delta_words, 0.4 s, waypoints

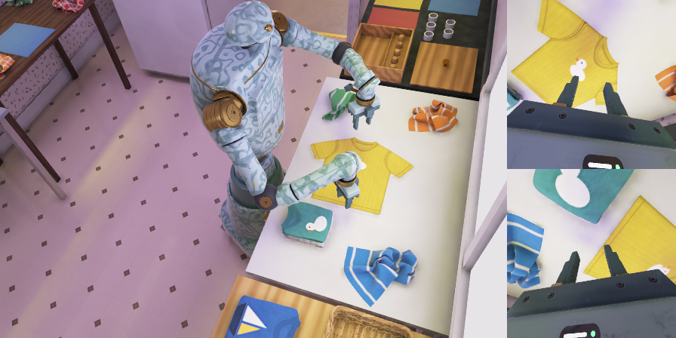R 172 1367 889, 0 100 -1, -40 1 92, 46. L 276 1301 1193, 0 100 0, 91 1 41, 46. Base. Camera 2279, -9 79 61, 99 11 0

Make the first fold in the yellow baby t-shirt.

R right 50 down 29 away 17 ccw 26 L right 55 down 60 away 3 cw 26 tipright 1 B500500500
